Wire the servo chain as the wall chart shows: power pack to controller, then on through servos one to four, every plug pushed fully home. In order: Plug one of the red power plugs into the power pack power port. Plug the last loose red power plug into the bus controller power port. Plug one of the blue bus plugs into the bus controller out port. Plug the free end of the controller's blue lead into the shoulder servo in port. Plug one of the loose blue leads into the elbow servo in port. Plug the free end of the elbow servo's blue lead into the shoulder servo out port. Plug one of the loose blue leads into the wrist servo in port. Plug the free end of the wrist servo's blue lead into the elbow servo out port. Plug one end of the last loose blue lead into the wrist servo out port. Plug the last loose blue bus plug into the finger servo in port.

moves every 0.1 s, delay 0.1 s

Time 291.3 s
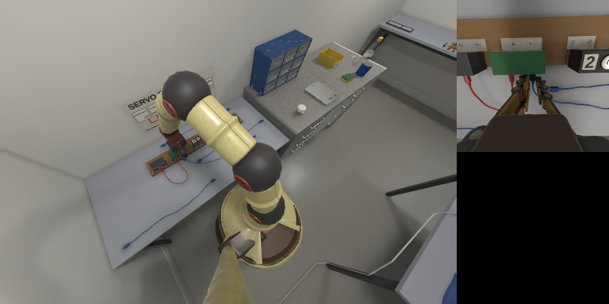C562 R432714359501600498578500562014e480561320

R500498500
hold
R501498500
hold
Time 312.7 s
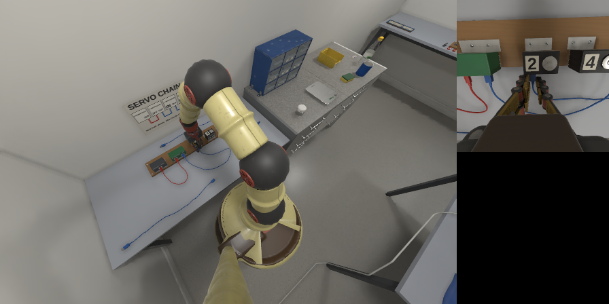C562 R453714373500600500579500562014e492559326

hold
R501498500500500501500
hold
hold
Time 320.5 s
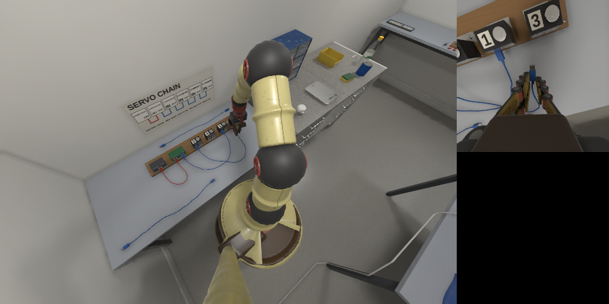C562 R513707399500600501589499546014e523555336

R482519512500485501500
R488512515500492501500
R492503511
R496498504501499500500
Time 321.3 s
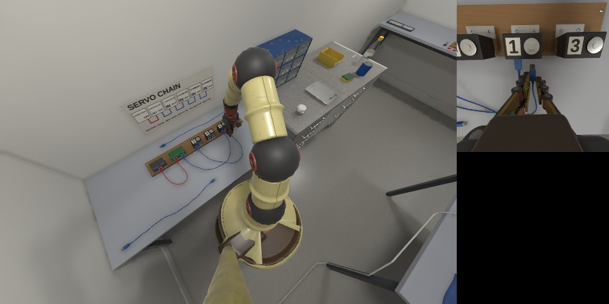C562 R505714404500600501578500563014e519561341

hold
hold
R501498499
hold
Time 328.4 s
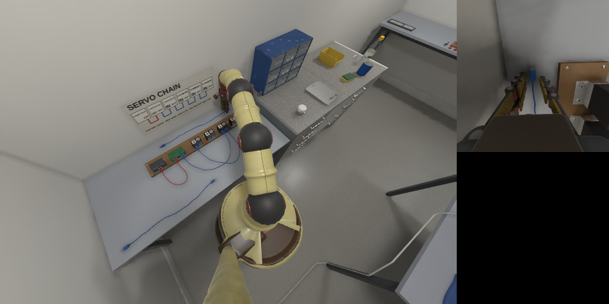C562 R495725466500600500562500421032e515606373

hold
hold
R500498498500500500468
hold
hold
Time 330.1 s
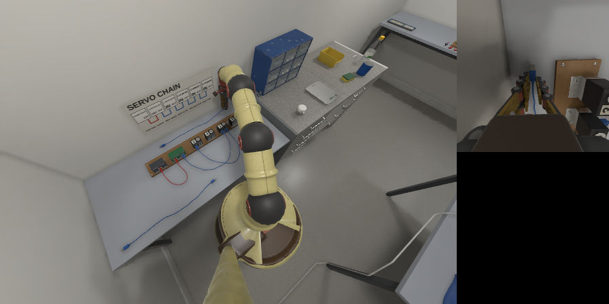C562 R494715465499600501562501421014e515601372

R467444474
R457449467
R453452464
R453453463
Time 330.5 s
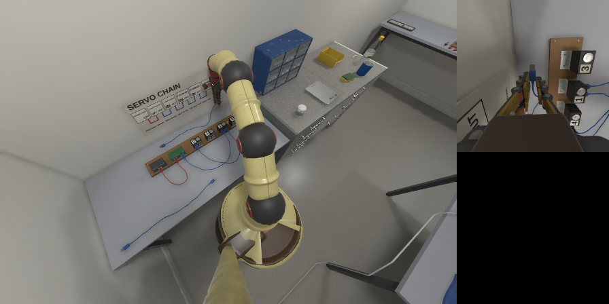C562 R477690453500600502562502421014e507577359

R453453463
R453452464499501500500
R453452464
R453452464
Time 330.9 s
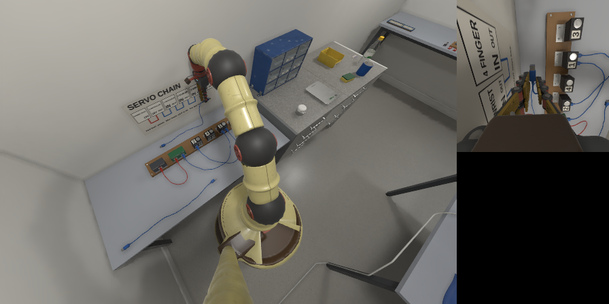C562 R458670438500600502561502421014e500564347

R453453463
R453453463
R453452464500500501500
R453452465501500502500
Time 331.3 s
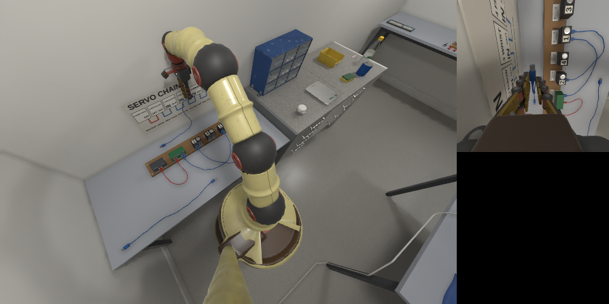C562 R440653425500600502561501421014e496557338

R454453464502500503500
R454452465504500504500
R454452465505500505500
R455452466505500506500
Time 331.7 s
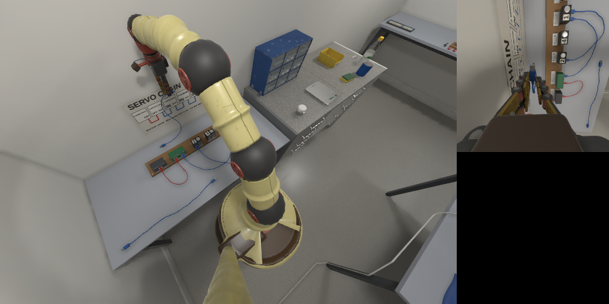C562 R417630408495600508561510421014e491548323

R457451467504500507500
R463448471503500507500
R470443477503500506500
R481439483502500504500
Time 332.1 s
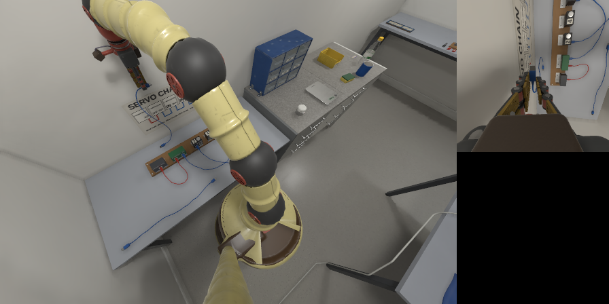C562 R401608396486598514560520422014e489543315

R492438487501500503500
R502439482
R510442472500499501500
R514448462500498501500
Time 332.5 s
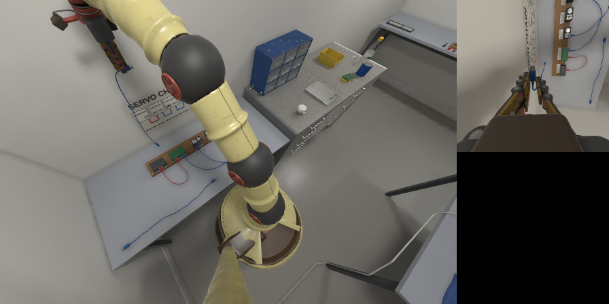C562 R399586389483597515559522422014e489541312

R516454458500497500500
R518464455499497499500
R520474452498496498500
R523484447497495497500
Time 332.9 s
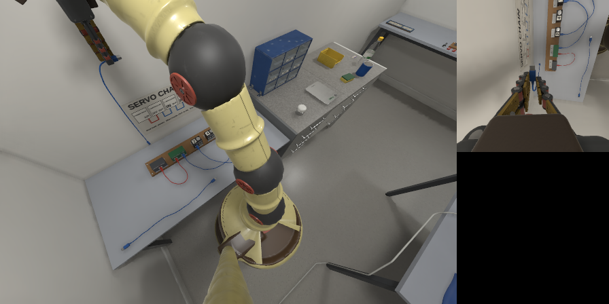C562 R405568371482597515562523425014e497534302

R527491440496495497500
R531496437496495495500
R534500437495494494500
R535507443494494493500
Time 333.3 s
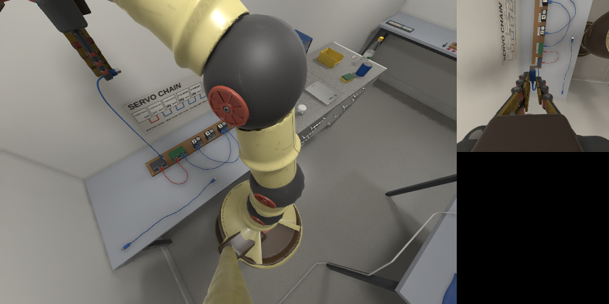C562 R416565346487599510569516429014e511526288

R535516450494495492500
R535525460495496493500
R535532470496496494500
R536538478497496496500
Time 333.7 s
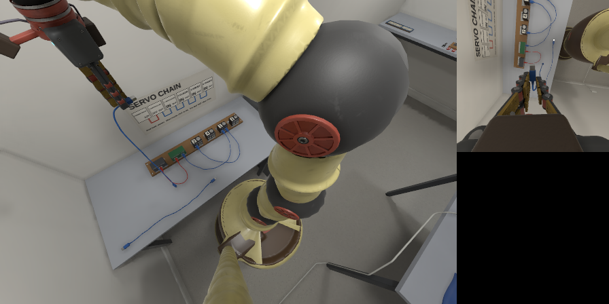C562 R431573326496600503575505434014e524523278

R536541485498497497500
R537538494499498498500
R537531505
R538524519
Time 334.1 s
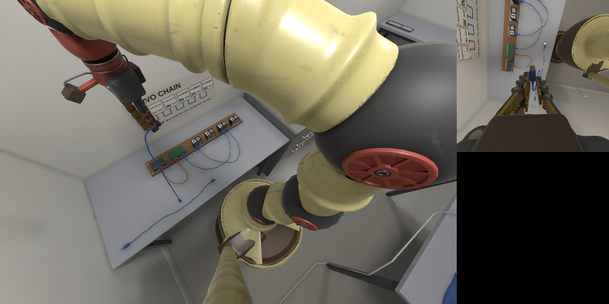C562 R445590322499600501578501437014e537524271

R539519534
R539517543500500499500
R539517545
R540519545
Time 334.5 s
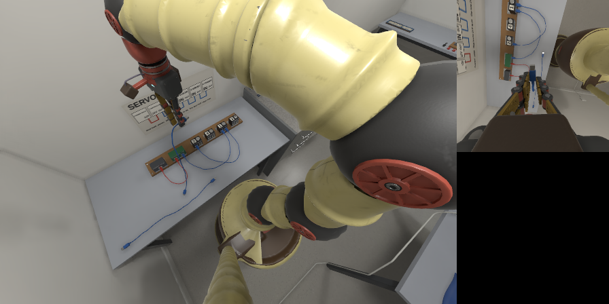C562 R463601339499600499577500437014e540525267

R540522544501499499500
R540528543501498499500
R538535542502498499500
R536542539502497499500
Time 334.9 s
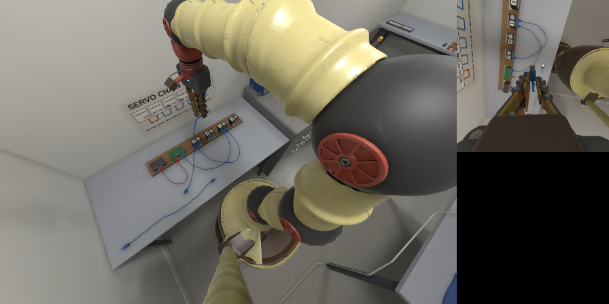C562 R479613358499600499579500438014e535525271

R534548536502495499500
R532554532501494499500
R530559529501494499500
R528562527501494500500
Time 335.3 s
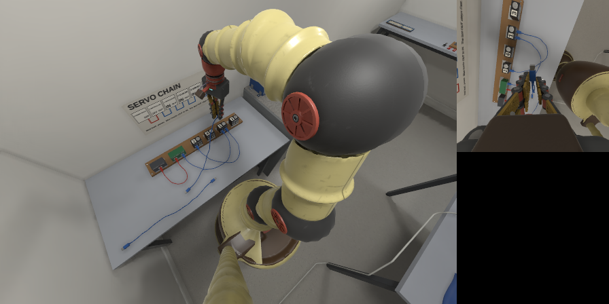C562 R491633371499600499583500444014e531526279

R527562526502494500500
R527562526502494500500
R527562526502493499500
R527562527501492499500
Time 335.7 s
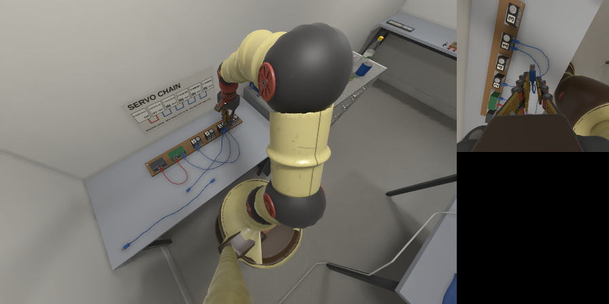C562 R503661382499600499587501451014e527531296

R527562528501489500500
R527558528502482500500
R526551527502472500500
R523542525502464500500
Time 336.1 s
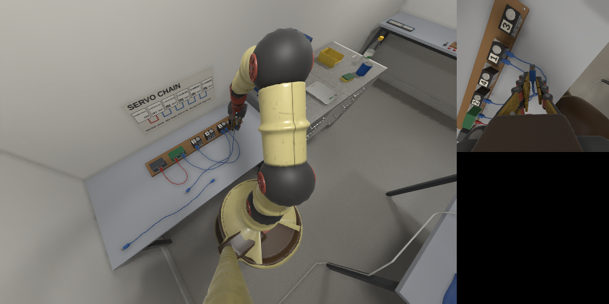C562 R514687394499600499596501471014e527542318

R520534523502460500500
R516529521502459499500
R512529521501460499500
R504531522501464499500
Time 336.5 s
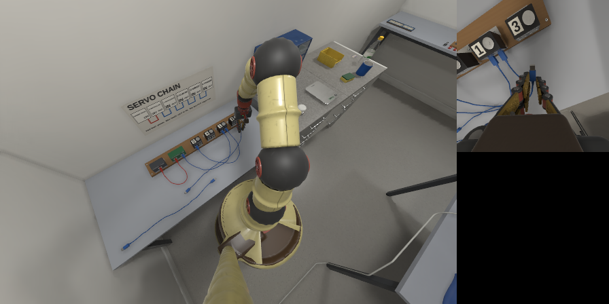C562 R522702404499600500596501529014e529552333

R494531523501471500500
R488523521501480500500
R487510516
R491500510502497500500
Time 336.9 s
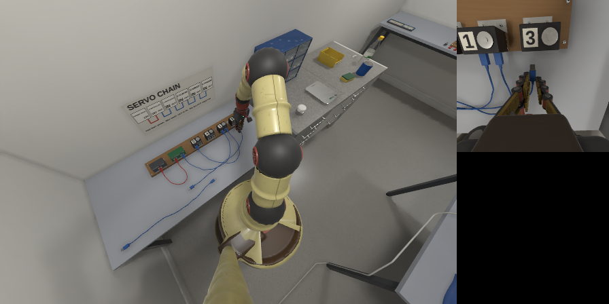C562 R520714413499600499579501561014e528563345

R496497503
hold
hold
hold
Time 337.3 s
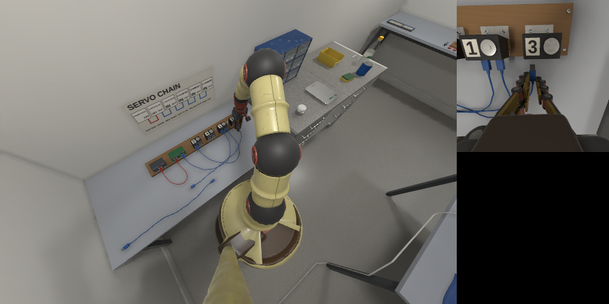C562 R519714415499600501578500562014e527564346

R498499503500501500500
R496499506
R495499506
R495499505500500500500
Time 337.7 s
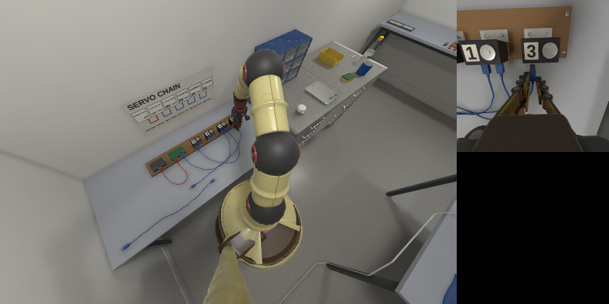C562 R518714417499600500579500562014e526565347

R495498505
R495497505
R495497505
R495497507
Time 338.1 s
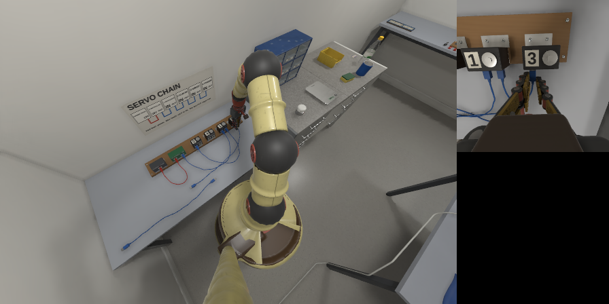C562 R516714419500600500579501562014e525566349

R494496509
R492494510
R493494509
R495495507
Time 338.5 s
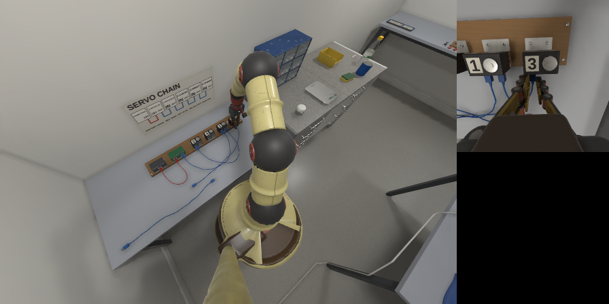C562 R514714421501600498579501562014e523568351

R498496503
R500498500
R501498499
hold
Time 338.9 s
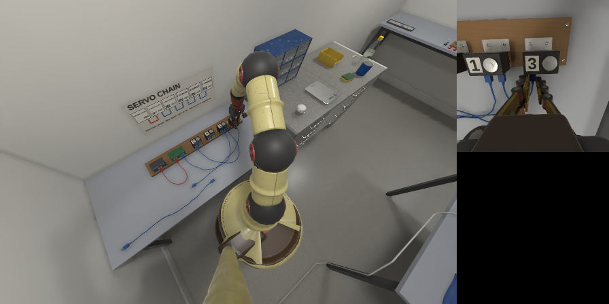C562 R514714421500600499579501562014e524568350

hold
R500498500501500500518
hold
hold
R500498499
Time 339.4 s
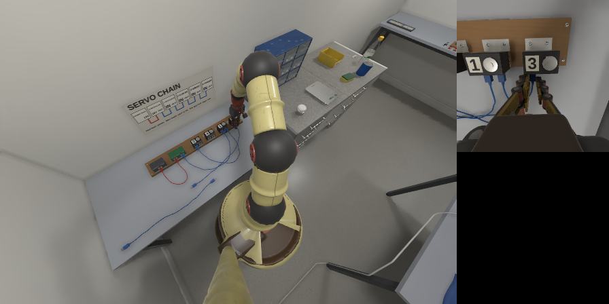C562 R515714421500600500579500562017e525567350

hold
hold
R502493495
R506485490
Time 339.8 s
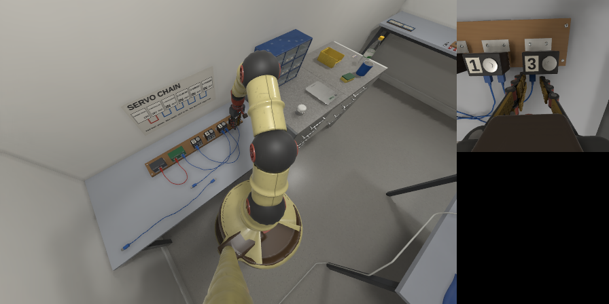C562 R515714421500600500579500562032e525567349

R506480483500499500500
R501482477500495500500
R489489468500489500500
R477496459499483500500
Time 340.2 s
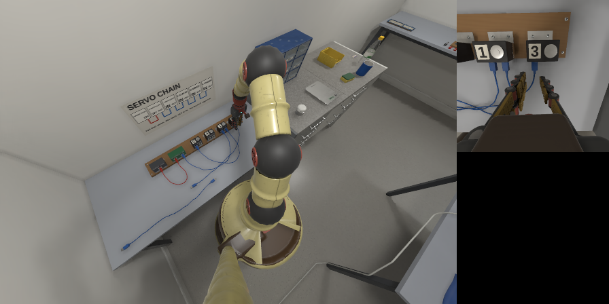C562 R516708414499600501577500564032e526561343

R469499451499479500500
R466500448500477500500
R465500446500476500500
R466500446500475500500
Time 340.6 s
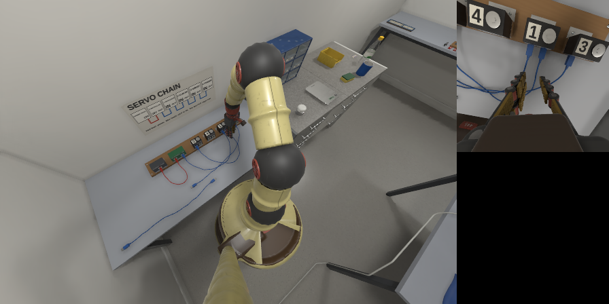C562 R505707395500600501555500584032e520554332

R466500446499475500500
R466500447499476501500
R465500447499476501500
R466499447499476501500
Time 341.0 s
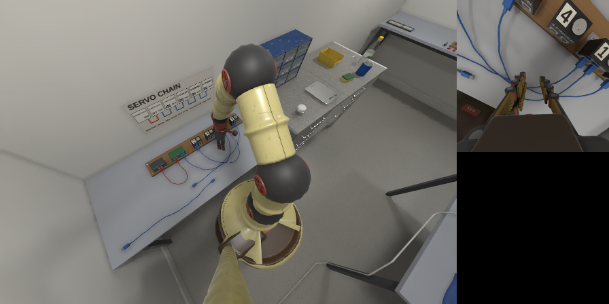C562 R488708370500600501517499599032e511548318

R466500446499475501500
R466500446499475501500
R466500447499476501500
R466500447499476501500
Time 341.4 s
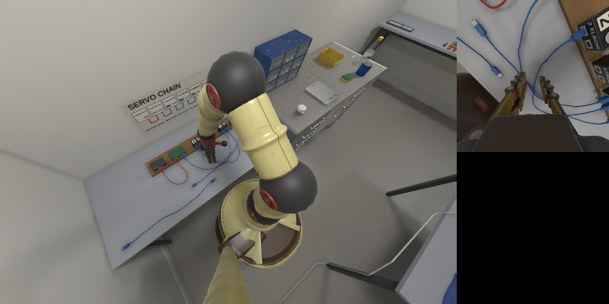C562 R475708350500600502484498599032e506546309

R468500450499477501500
R471500455499479501500
R478499466499484501500
R486499478498490501500
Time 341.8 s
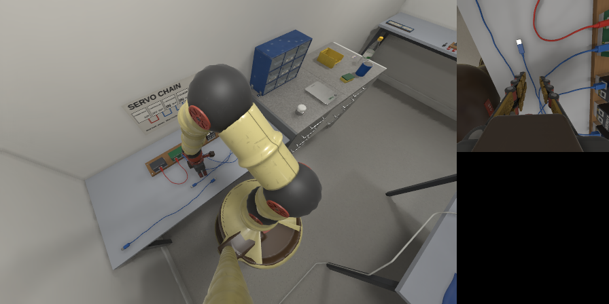C562 R462709329500600502452498588032e499546299

R493499488498495501500
hold
hold
hold
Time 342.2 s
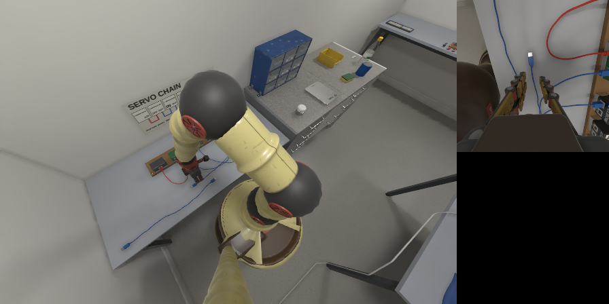C562 R458709322500600501444499583032e497546297

hold
hold
R502498500
hold
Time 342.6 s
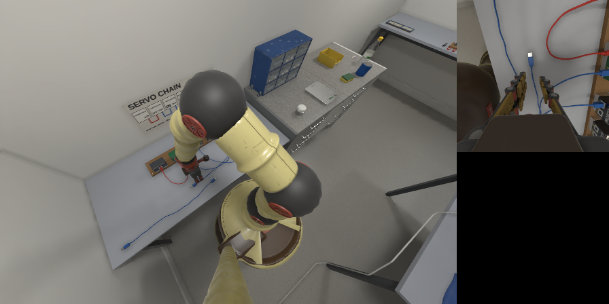C562 R457709322499600501444499583032e497546297

R502499501
hold
hold
R496507495500498500500
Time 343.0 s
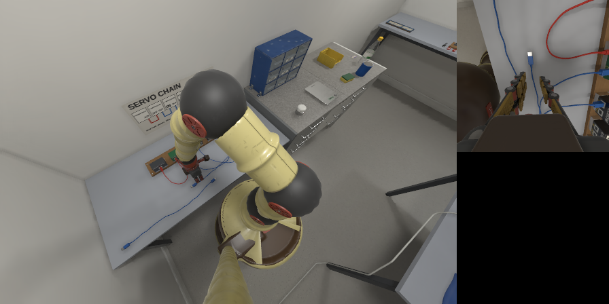C562 R458709323499600501444499583032e497546297

R491518491500496500500
R489528489500496499500
R490532491500497500500
R495527494
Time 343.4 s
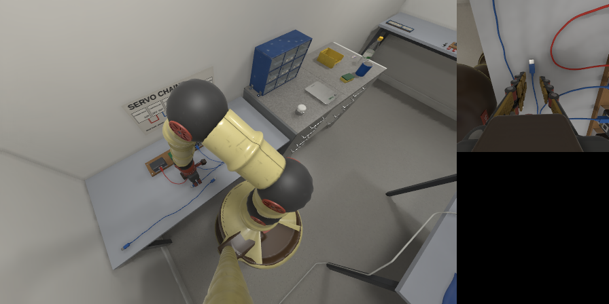C562 R454719319501600501440500580032e490551299

R500516498
R502506499
hold
hold
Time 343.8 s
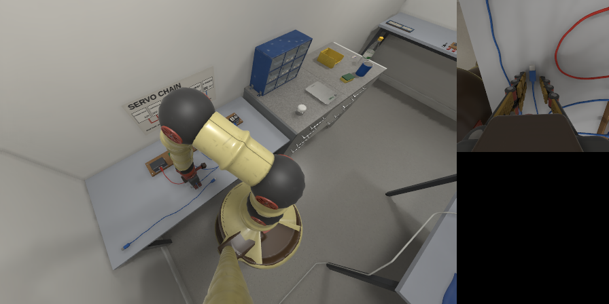C562 R453725318500600501440500580032e484557301

hold
R501499500500500500468
hold
hold
R501498500
